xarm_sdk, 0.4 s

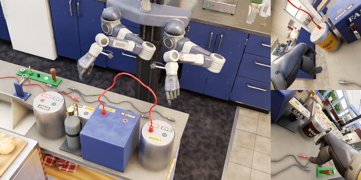R 458 -220 219, 7 -22 -97, 95 -27 13, 34, tips 15 13 124, 15 80 125, 7 44 74, -10 41 66, -21 39 60. L 485 316 238, 12 20 -97, -96 -22 -16, 34, tips 15 -13 124, 15 -81 126, 6 -44 74, -10 -40 66, -21 -39 59. Base. Camera 1795 556 1488, -70 -24 -67, -35 94 3
right.set_servo_cartesian([457.8, -219.9, 219.5, 172.4, 11.1, 72.7])
right.set_gripper_position(303)
right.move_thumb(14.8, 12.7, 124.4)
right.move_index(14.8, 80.2, 125.2)
right.move_middle(6.5, 43.7, 73.7)
right.move_ring(-9.7, 40.5, 65.9)
right.move_little(-21.0, 38.9, 59.6)
left.set_servo_cartesian([485.4, 316.5, 237.5, -170.6, 9.6, -75.8])
left.set_gripper_position(298)
left.move_thumb(14.9, -13.4, 124.4)
left.move_index(15.3, -80.7, 125.5)
left.move_middle(6.4, -43.5, 74.4)
left.move_ring(-9.8, -40.5, 66.2)
left.move_little(-20.9, -39.0, 59.3)
base.move(0.0, 0.0, 0.0)

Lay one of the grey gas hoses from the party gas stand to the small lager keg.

right.set_servo_cartesian([418.2, -302.8, 178.6, 174.1, 25.9, 78.4])
right.set_gripper_position(304)
right.move_thumb(14.4, 11.9, 124.7)
right.move_index(14.8, 80.0, 125.2)
right.move_middle(6.5, 44.2, 73.7)
right.move_ring(-9.7, 40.6, 65.9)
right.move_little(-20.7, 38.9, 59.6)
left.set_servo_cartesian([436.6, 325.7, 178.3, -172.4, 24.5, -82.1])
left.set_gripper_position(299)
left.move_thumb(14.9, -13.5, 124.4)
left.move_index(15.4, -80.5, 125.5)
left.move_middle(6.5, -43.5, 74.5)
left.move_ring(-9.8, -40.5, 66.4)
left.move_little(-20.6, -39.1, 59.3)
base.move(0.0, -0.1, 0.0)
